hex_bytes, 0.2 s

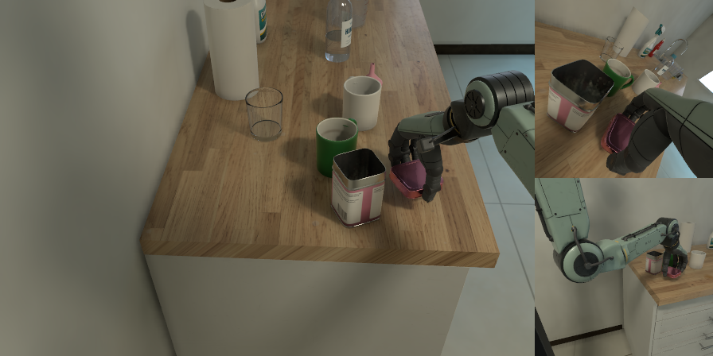R 235 628 703, 0 100 -1, -33 1 94, 77, tips 20 9 149, 27 104 150, 5 105 150, -16 102 145. Camera 1589, -3 66 75, 100 5 0

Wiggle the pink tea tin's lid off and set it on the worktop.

7FB80090F800800800757800800800800800800800800800800800800
